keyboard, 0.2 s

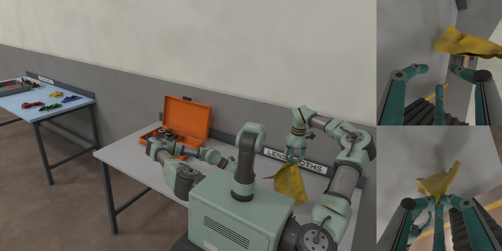R 494 660 1004, 2 100 6, -19 6 -98, 2, tips 0 -11 144, 8 3 143, -6 3 143. L 319 806 1037, 84 50 -20, 54 -77 36, 50, tips 0 33 146, 29 -16 147, -29 -16 147. Base. Camera 966, 0 43 90, 100 -1 0

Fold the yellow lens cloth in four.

R> a10 r21 s7 q1 x2
